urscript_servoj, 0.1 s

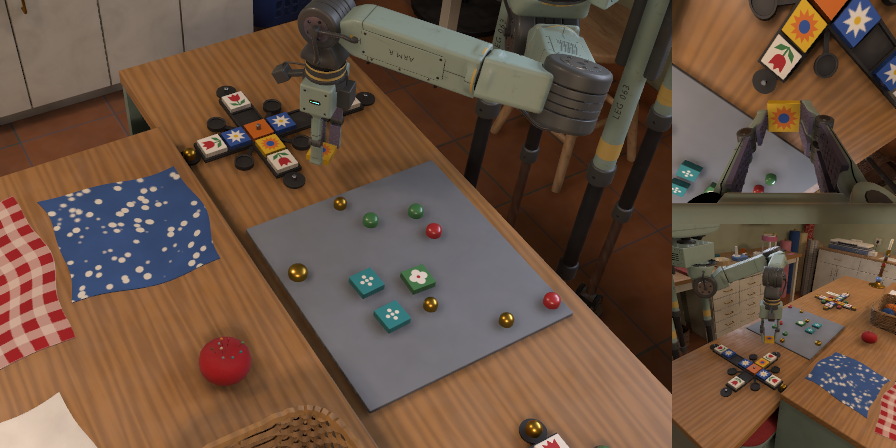R joints -43 110 80 114 68 91 -7, 631 -130 71, 0 1 -100, -92 -40 0, 39. Torso joints 552. Camera 1446 625 1054, -52 -45 -73, -70 72 5
servoj([-0.7488, 1.9233, 1.3959, 1.9925, 1.1801, 1.5861, -0.1194])
rq_move(172)
set_torso([0.552])

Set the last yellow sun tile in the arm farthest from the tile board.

servoj([-0.6239, 1.9146, 1.4093, 1.9443, 1.1919, 1.5875, -0.0306])
rq_move(192)
